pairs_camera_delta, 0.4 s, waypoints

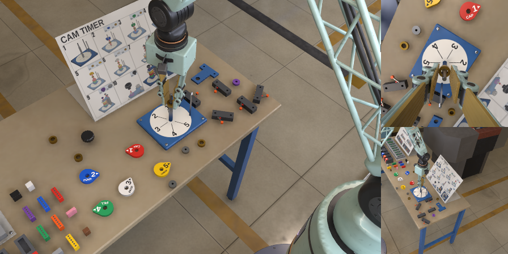R -62 -88 1227, -4 60 80, -91 -36 22, 25. Camera 1860, 5 -59 -80

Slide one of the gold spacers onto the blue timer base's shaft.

position x=-3 y=+41 z=+56 rotation rx=+0.4 ry=-0.7 rz=-0.2 grip=-11
